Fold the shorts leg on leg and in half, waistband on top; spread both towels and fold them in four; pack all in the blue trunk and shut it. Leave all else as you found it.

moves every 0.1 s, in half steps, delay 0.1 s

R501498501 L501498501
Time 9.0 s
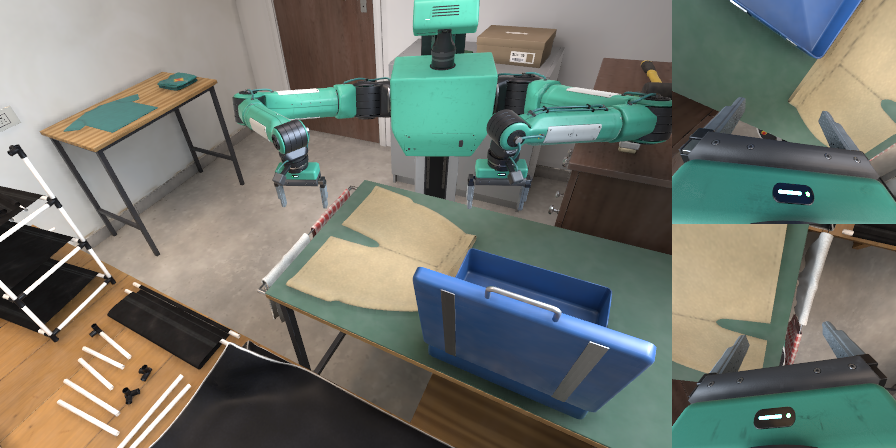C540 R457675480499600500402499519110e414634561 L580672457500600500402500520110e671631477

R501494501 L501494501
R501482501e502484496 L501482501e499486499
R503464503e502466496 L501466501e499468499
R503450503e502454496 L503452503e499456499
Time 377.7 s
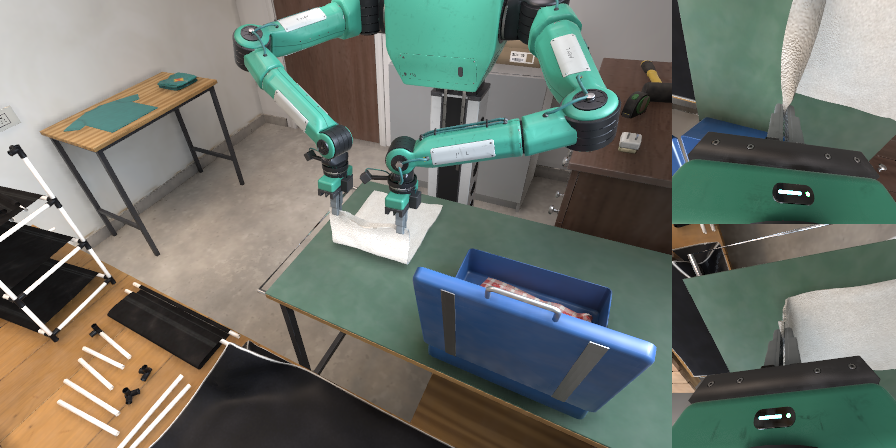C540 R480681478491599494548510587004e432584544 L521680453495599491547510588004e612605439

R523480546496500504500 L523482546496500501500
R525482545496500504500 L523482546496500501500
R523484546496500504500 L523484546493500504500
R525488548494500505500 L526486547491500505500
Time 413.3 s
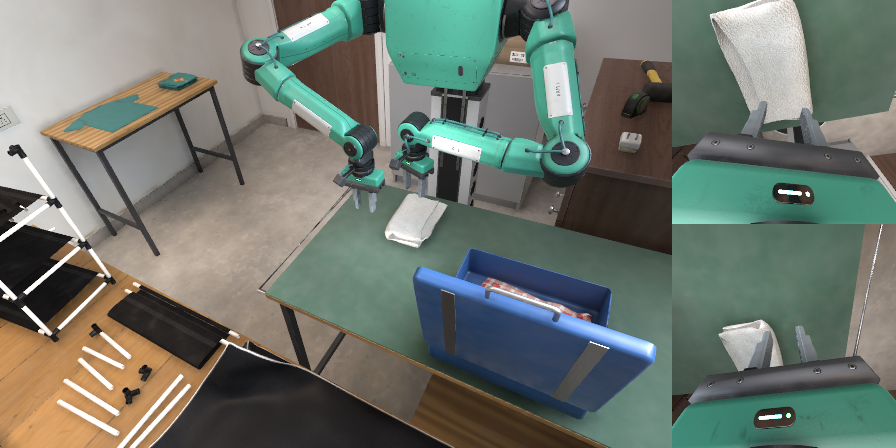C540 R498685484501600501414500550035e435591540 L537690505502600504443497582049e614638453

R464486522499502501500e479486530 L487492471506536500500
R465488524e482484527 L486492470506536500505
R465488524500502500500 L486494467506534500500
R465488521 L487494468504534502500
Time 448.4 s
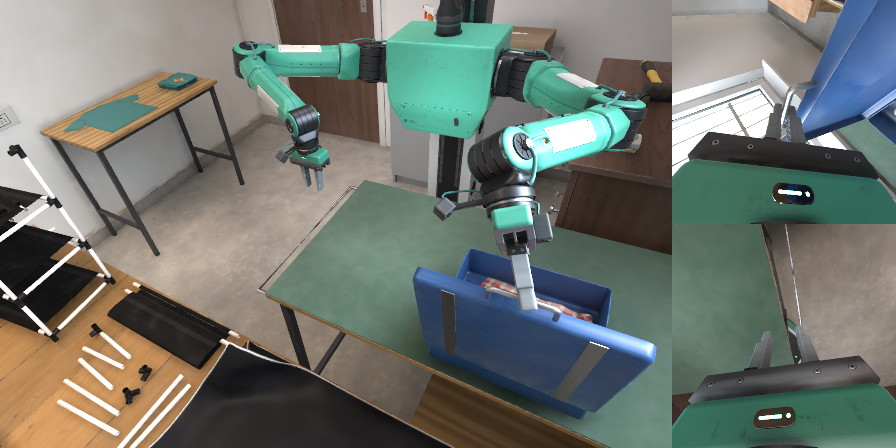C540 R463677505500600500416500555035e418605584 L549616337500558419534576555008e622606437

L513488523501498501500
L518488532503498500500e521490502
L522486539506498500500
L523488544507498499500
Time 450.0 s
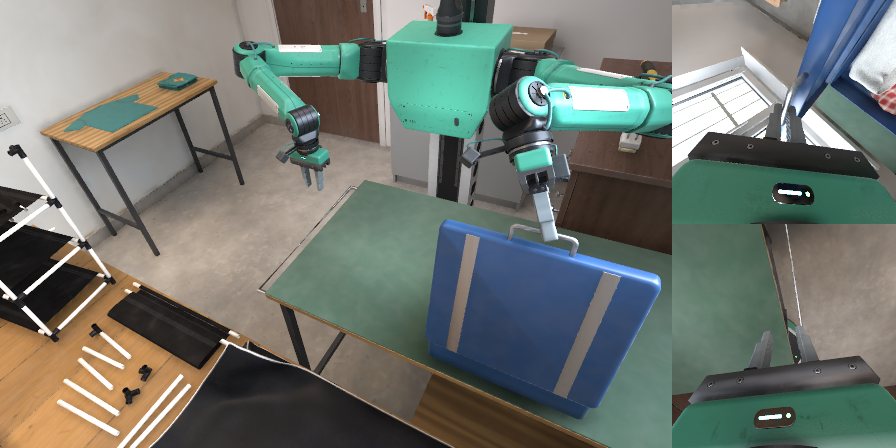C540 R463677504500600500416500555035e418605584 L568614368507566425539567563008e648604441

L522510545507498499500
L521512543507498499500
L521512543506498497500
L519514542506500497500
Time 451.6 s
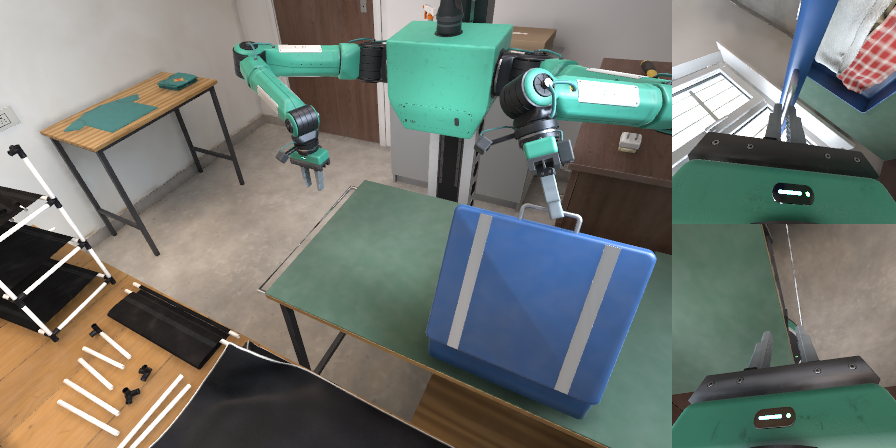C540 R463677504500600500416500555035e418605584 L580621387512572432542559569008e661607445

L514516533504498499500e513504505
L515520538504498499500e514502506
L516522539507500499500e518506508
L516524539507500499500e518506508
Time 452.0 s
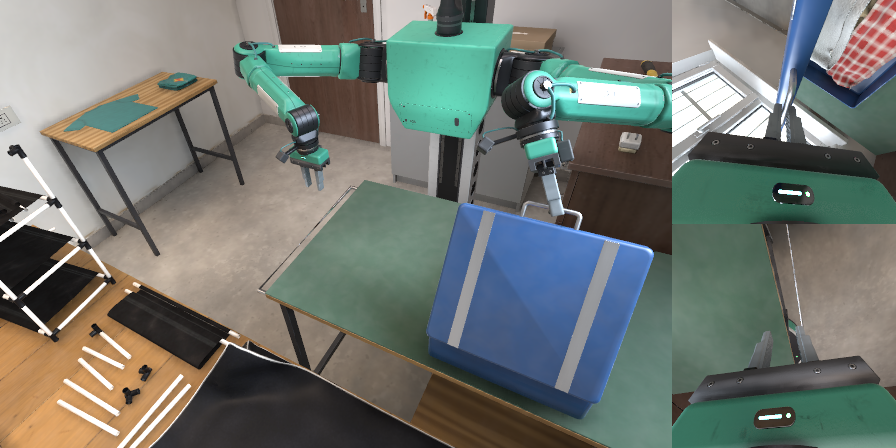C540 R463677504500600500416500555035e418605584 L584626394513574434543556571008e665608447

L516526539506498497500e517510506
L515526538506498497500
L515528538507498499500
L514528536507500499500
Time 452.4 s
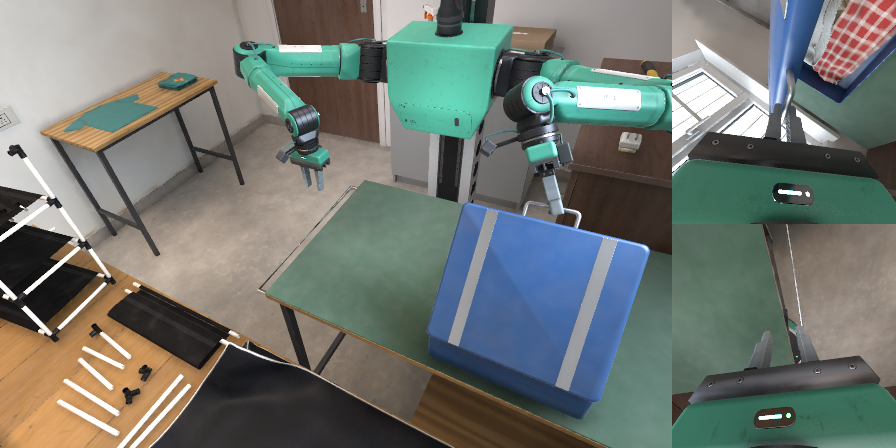C540 R463677504500600500416500555035e418605584 L588632401516576437544552573008e669610449

L514530536506500497500
L514532536506498497500
L511532533506498497500
L511534533506500497500
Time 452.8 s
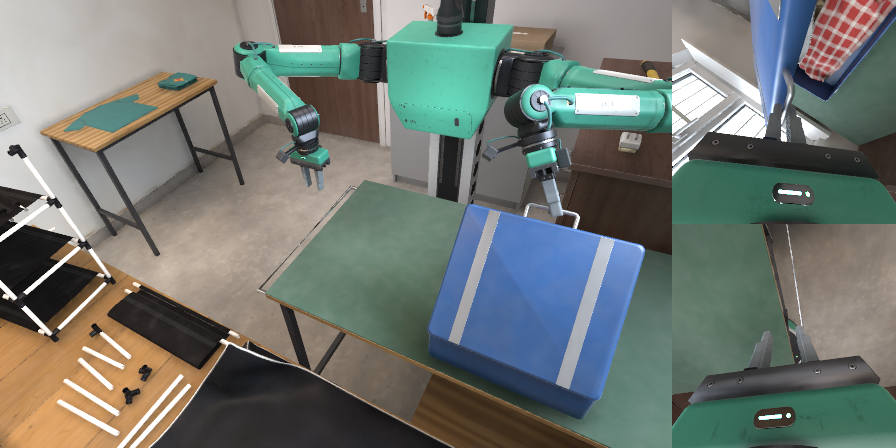C540 R463677504500600500416500555035e418605584 L592639408518577439545548575008e673613450

L511534533506500497500
L510534532506500497500
L508536530506500497500
L508538530506500497500
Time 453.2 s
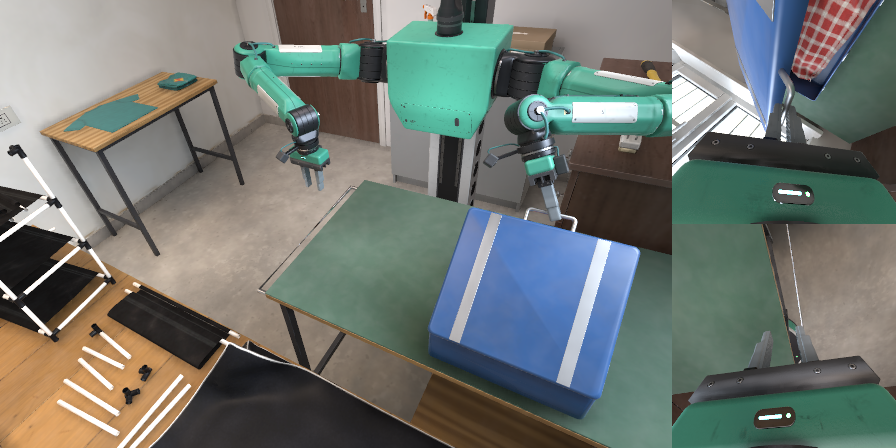C540 R463677504500600500416500555035e418605584 L595647413520579442546545577008e676615452

L507536529506500497500
L506538527506500497500e508506503
L506538524506500497500
L505536523506500497500
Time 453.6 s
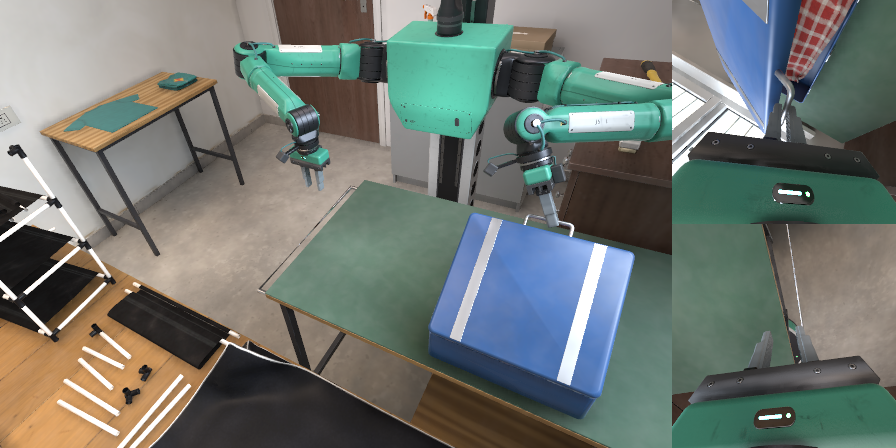C540 R463677504500600500416500555035e418605584 L598656418522580445547541578008e679618453

L503534521506500497500
L501530518
L499520514503500500500
L497512511
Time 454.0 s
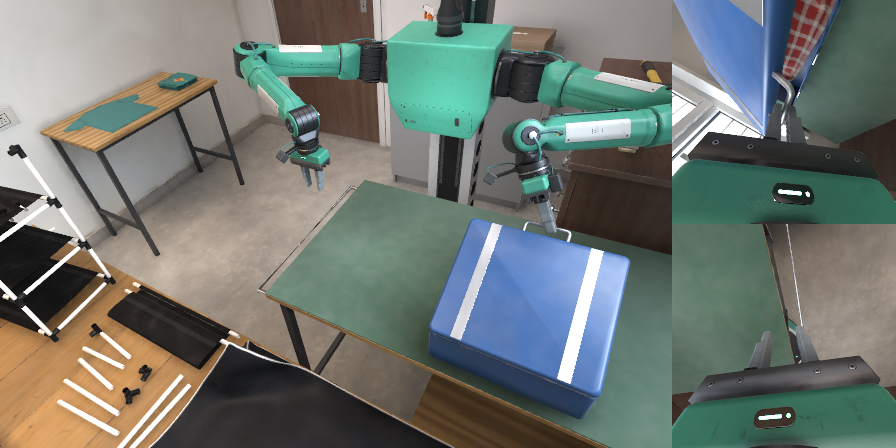C540 R463677504500600500416500555035e418605584 L600663421524581447547538580008e680620454

L497506508501500499500
L495500507
hold
hold
L498500504500502500500
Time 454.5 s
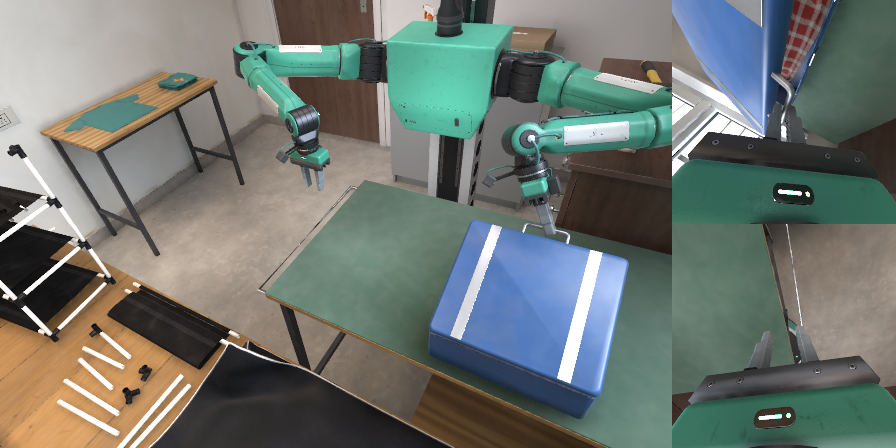C540 R463677504500600500416500555035e418605584 L600665422525582448547537580008e680620454

L501506504
L504512507501502499500
L505518509503502497500
L505522509
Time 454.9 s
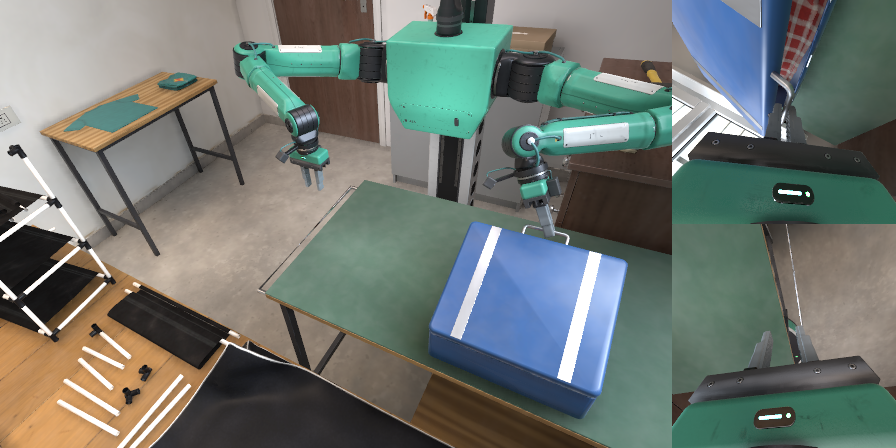C540 R463677505500600500416500555035e418605584 L601667423525582448548536580008e681621455

L505524509502502496500
L505528509502502496500
L505528509502502496500
L505530509502502496500
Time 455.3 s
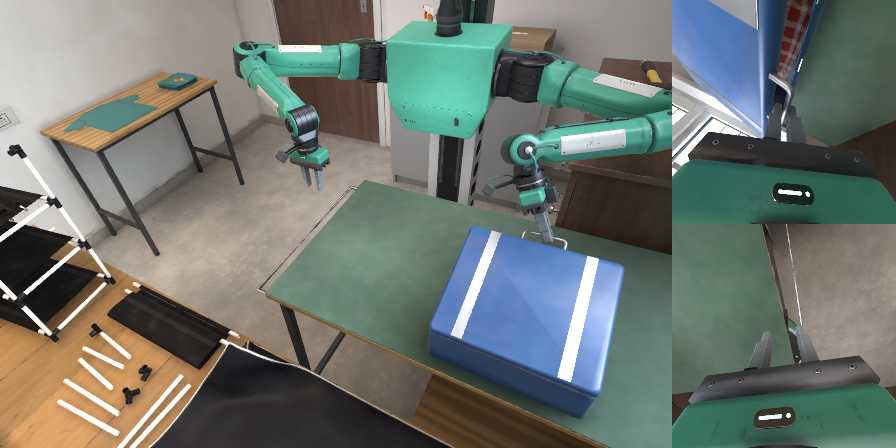C540 R463677505500600500416500555035e418605584 L602673424526583450549534581008e681623455

L505528509503500494500
L505528509
L504528507503502497500
L504524507503502497500e497502497
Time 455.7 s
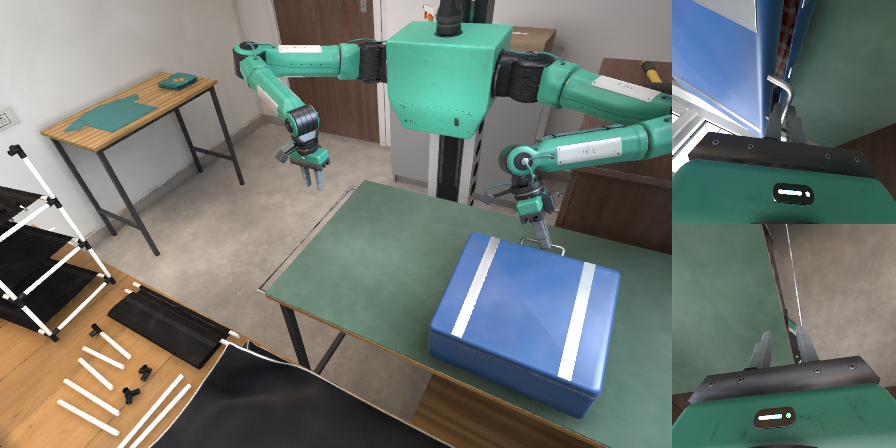C540 R463677504500600500416500555035e418605584 L602680426528583452549531582008e680625454

L503520506502502496500e492500494
L504516504
L504510504500502497500
L503504503
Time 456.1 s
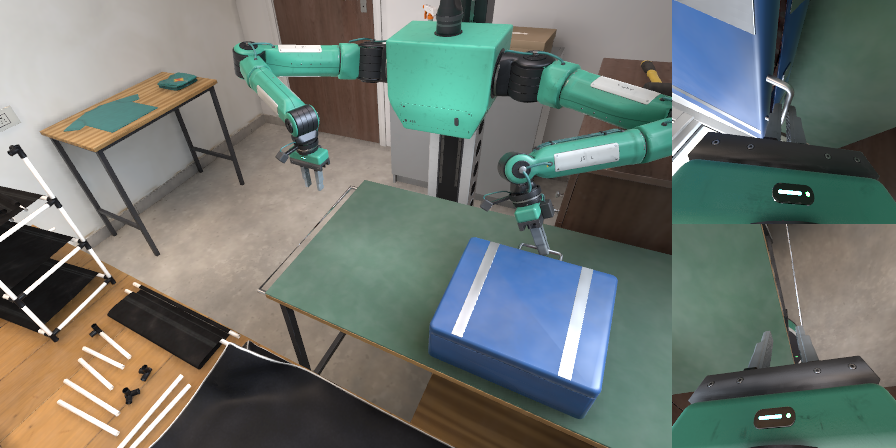C540 R463677505500600500416500555035e418605584 L603685426528584453550529582008e680626454

hold
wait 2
L504496502500502497500
L507498502500502494500
L508502500
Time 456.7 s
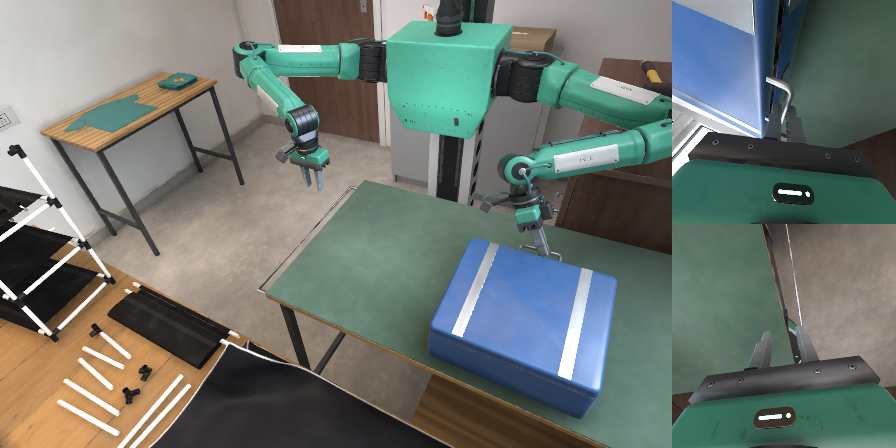C540 R463677505500600500416500555035e418605584 L603686426529584454550528582008e680626454

L508504500
L506504500
L506504500500500497500
L504506502
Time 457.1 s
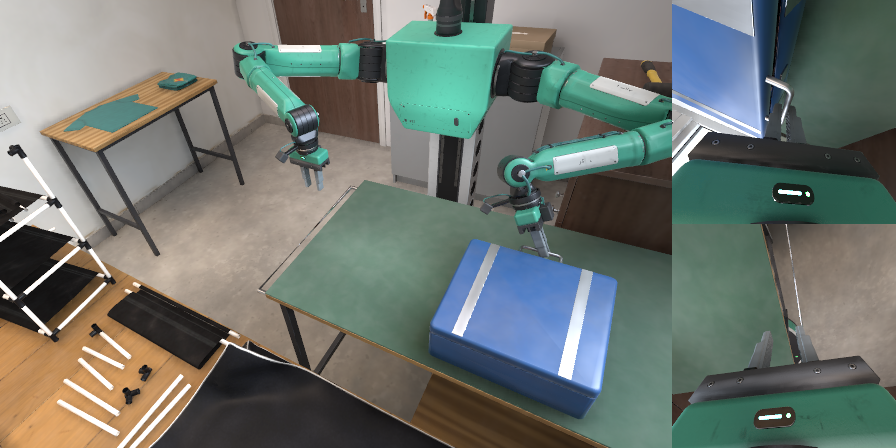C540 R463677505500600500416500555035e418605584 L603687426530584454550528582008e680627454

L504506502
L504506502
L504504502500502497500
L504504502
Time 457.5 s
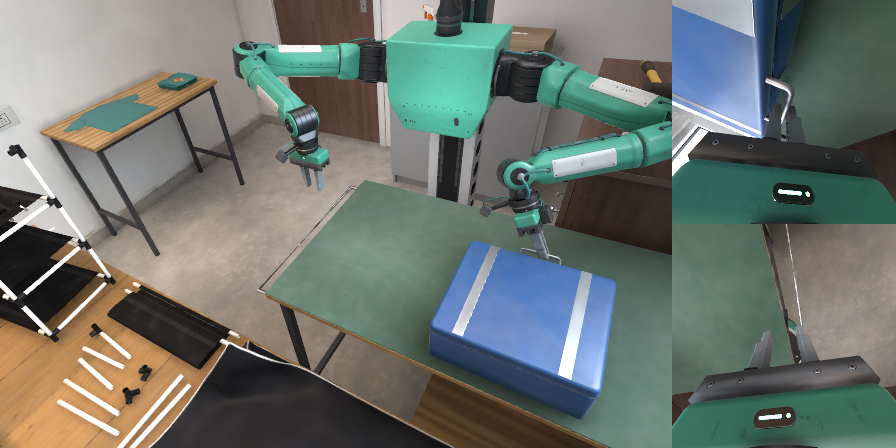C540 R463677505500600500416500555035e418605584 L604689426530584454550527582008e679627454

L504504502
L506506503500500497500
L506510503
L501498501501502499500
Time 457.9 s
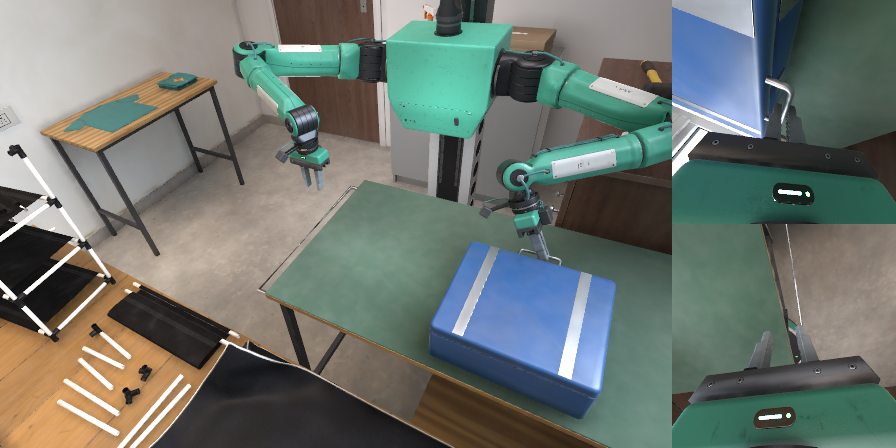C540 R463677505500600500416500555035e418605584 L604690426531583454550527582008e679628454

L504498502501502499500
hold
hold
hold
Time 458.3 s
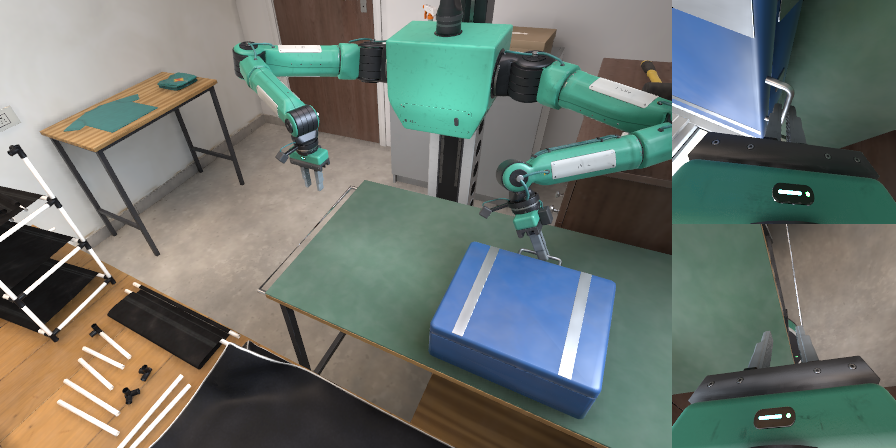C540 R463677505500600500416500555035e418605584 L604690426531584455550526582008e679628454

hold
hold
L504498502500502497500
L504500502
L504502502
hold
L504504502
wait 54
L504506502501500499504
hold
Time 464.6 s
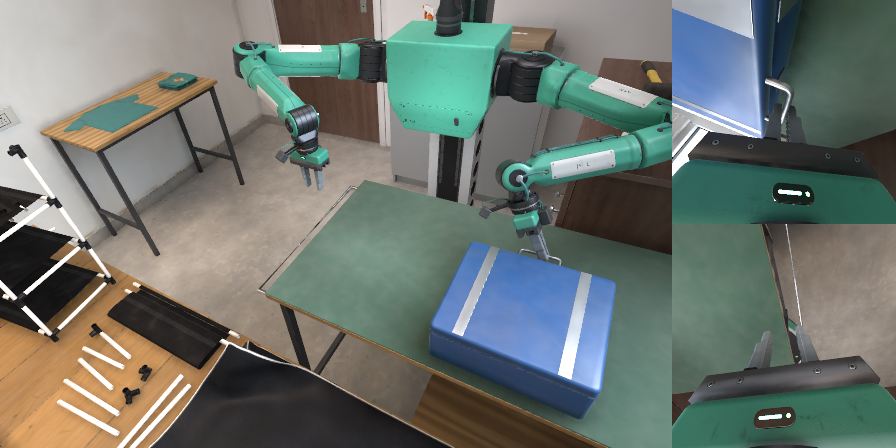C540 R463677505500600500416500555035e418605584 L604690426531583454550526582008e678628453

L504506502500502500510
L503498503
L501494504500500500504
hold
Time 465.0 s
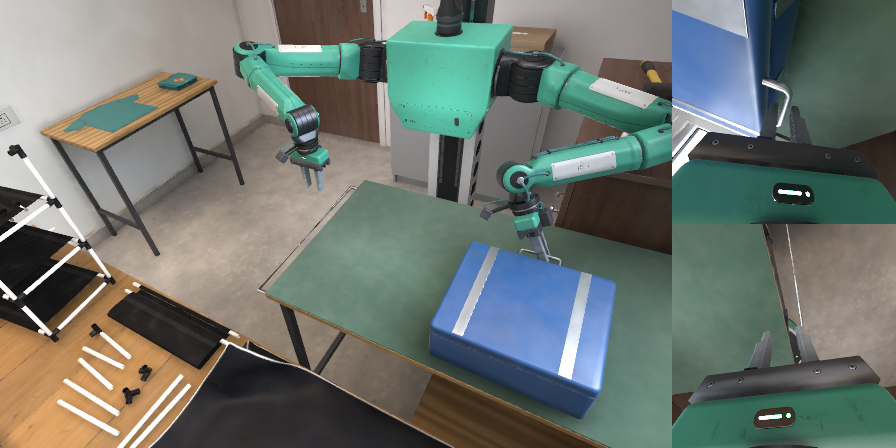C540 R463677504500600500416500555035e418605584 L604691426531583454551526582018e679628454

L498494504
L500490506
L497486508
L497482511
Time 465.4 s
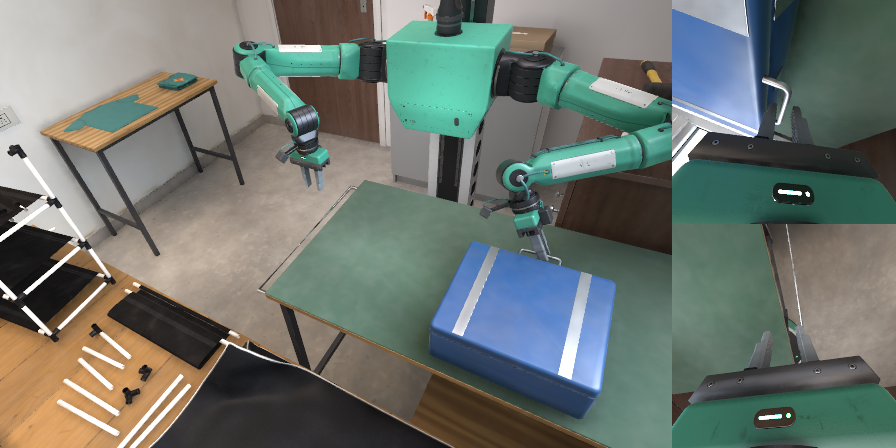C540 R463677504500600500416500555035e418605584 L604690427532583455551525582022e679628454

L495480513
L494478514
L491478517500500500503
L491478517
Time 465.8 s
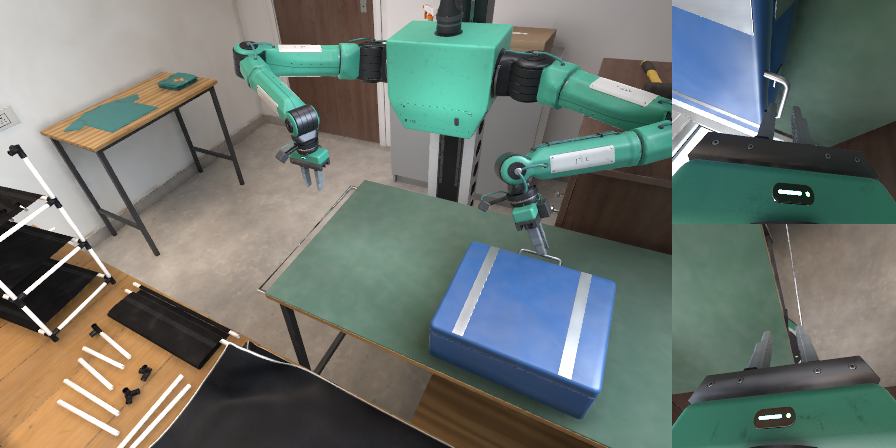C540 R463677505500600500416500555035e418605584 L603686429531583455551526582022e678627453

L486476518501498501506
L479474522505494506500
L470474527507492507506
L463472534508492509500
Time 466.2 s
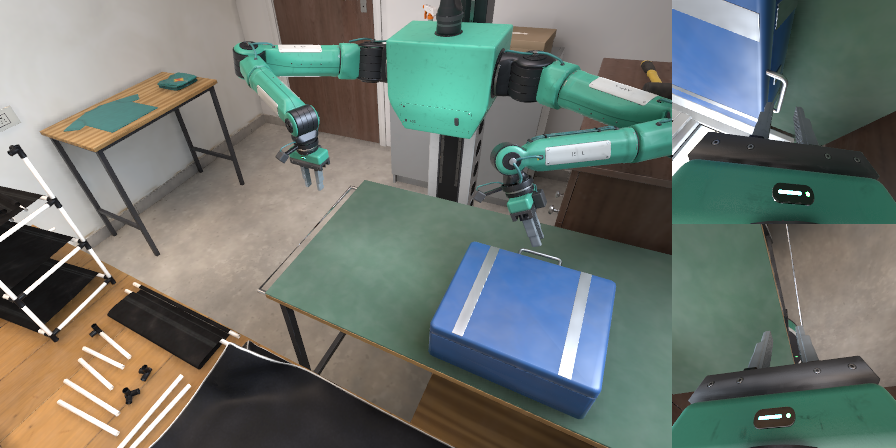C540 R463677505500600500416500555035e418605584 L600681433531585457549525584030e676626452

L456470537510492508506e457482474
Re500502497 L448470541508490509500e448466472
L446472541508490509506e443454473
L446478541508492509500e443454476
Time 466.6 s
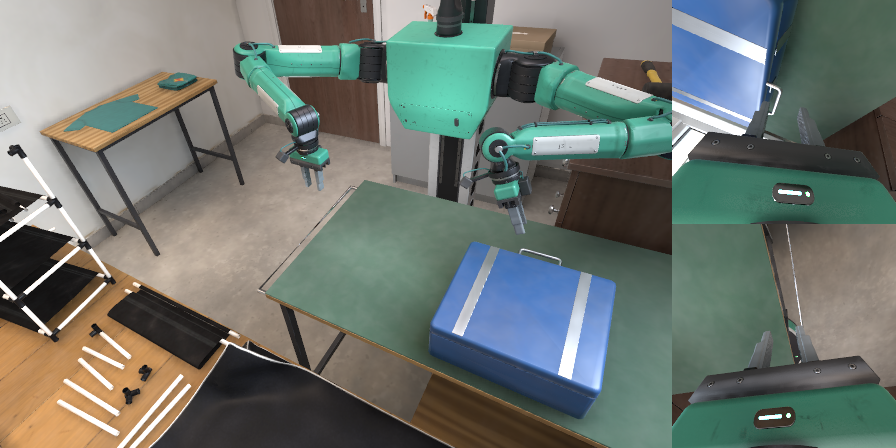C540 R463677505500600500416500555035e418605584 L591675441528589464542523588042e667622447

L446486541508490509506e444468477
L447494537509488510500e450488481
L449498533509488510505e450500483
L449500533509486510500e455502484
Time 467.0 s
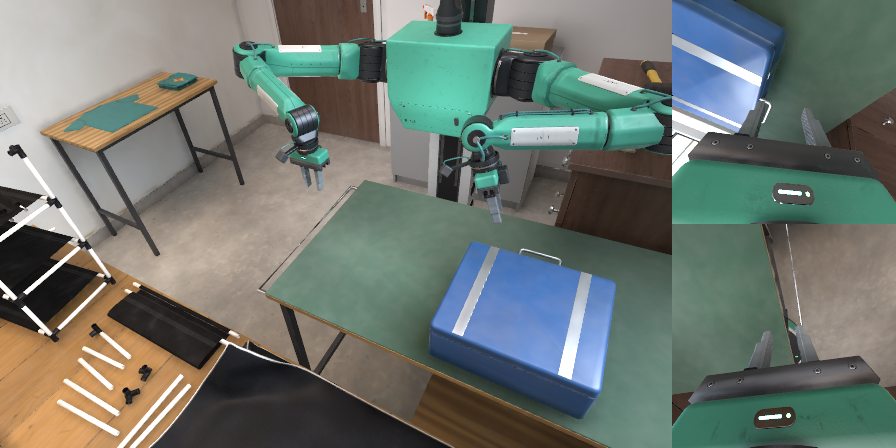C540 R463677505500600500416500555035e418605584 L579672449524593471533520592054e656615442

L446502533508486512505
L445500531508486512500
L443502533509486513506
L443502533509486513500
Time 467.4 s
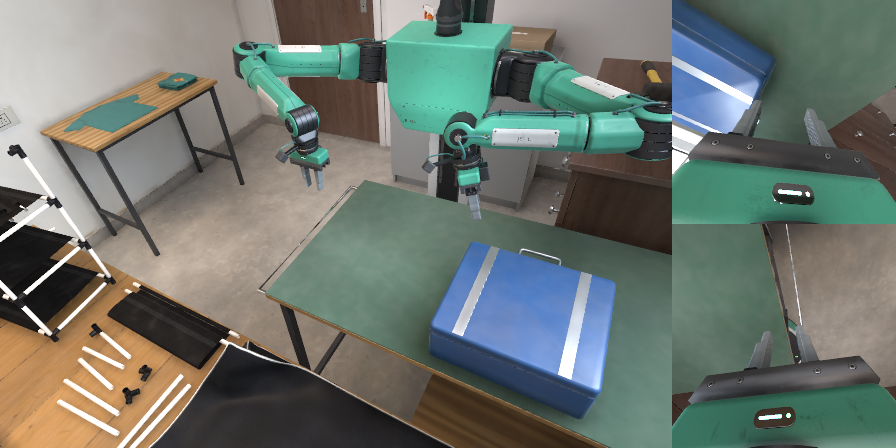C540 R463677505500600500416500555035e418605584 L567672456520596480522516596064e645615439

L445504531509486510504
L442504528509486510500
L445504526508486512504
L454504523507488510500e466502496
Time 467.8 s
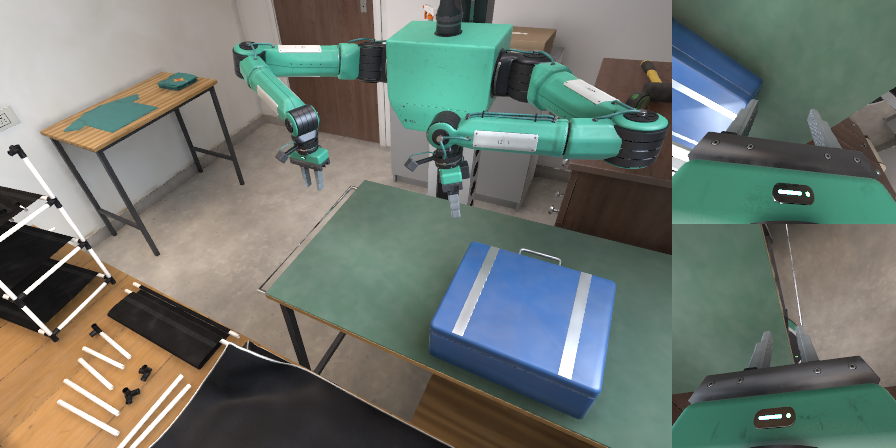C540 R463677505500600500416500555035e418605584 L555673462514598489511510599074e635618437

L464502519505492509500e473500497
L472502514504494507500
L481502509504496504500
hold
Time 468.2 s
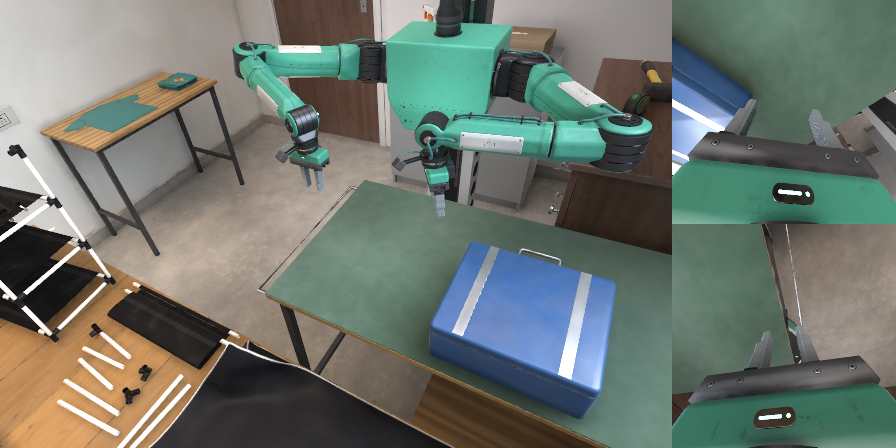C540 R462677505500600500416500555035e418605584 L546674466508599494503506600078e629618436

L499498501
hold
hold
hold
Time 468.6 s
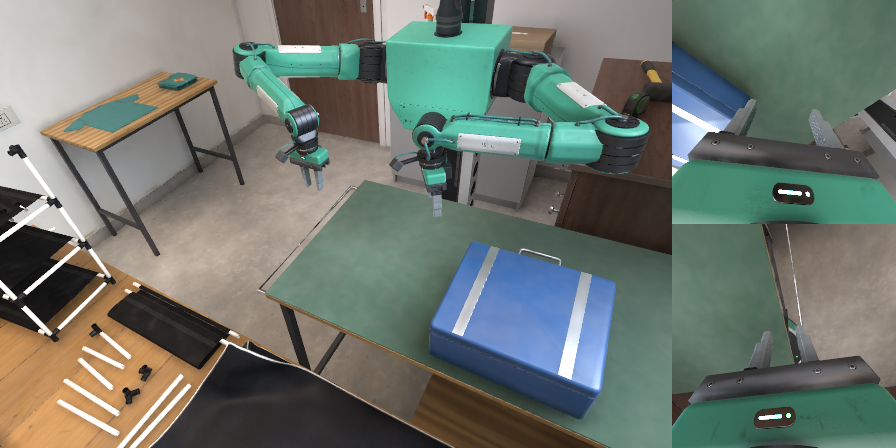C540 R463677505500600500416500555035e418605584 L545674467507600495502505600078e628619436

hold
hold
hold
hold
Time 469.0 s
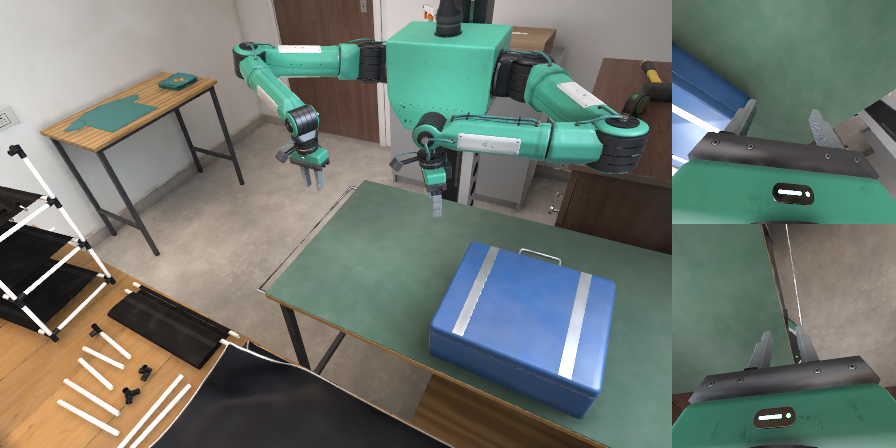C540 R462677505500600500416500555035e418605584 L545674467507600495502505600078e628619436

hold
hold
hold
hold
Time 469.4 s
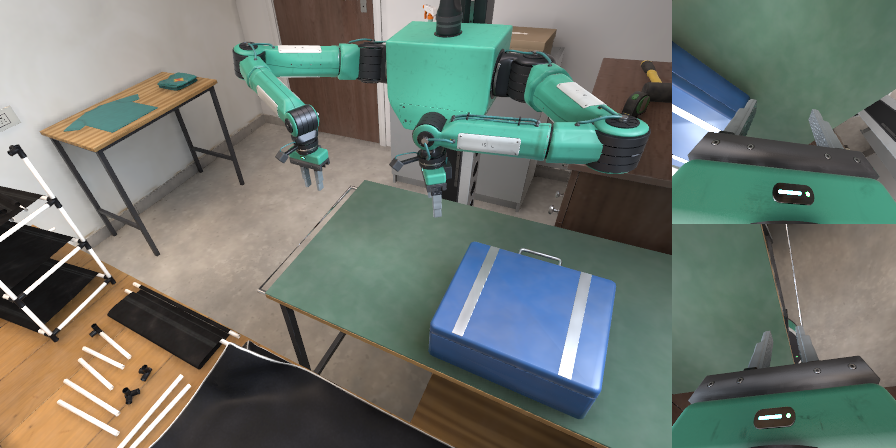C540 R463677505500600500416500555035e418605584 L545674467507600495502505600078e628619436

done
